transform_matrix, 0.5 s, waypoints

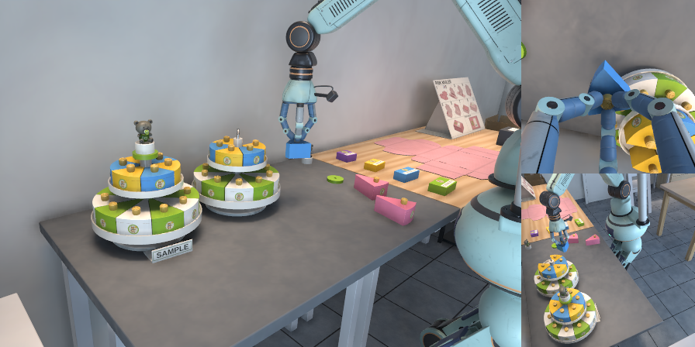R 454 210 193, -2 0 -100, 23 97 -1, 12, tips 0 -16 145, 12 6 144, -11 6 144. Base. Camera -231 986 455, 68 -65 -34, -67 -74 5
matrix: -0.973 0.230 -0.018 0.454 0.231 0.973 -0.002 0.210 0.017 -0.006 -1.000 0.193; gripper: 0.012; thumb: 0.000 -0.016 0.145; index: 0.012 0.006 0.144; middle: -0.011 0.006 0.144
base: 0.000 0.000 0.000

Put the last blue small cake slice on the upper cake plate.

matrix: -0.956 -0.294 -0.010 0.566 -0.294 0.956 -0.003 0.254 0.010 0.001 -1.000 0.234; gripper: 0.000; thumb: 0.000 -0.009 0.142; index: 0.003 0.002 0.140; middle: -0.003 0.002 0.140
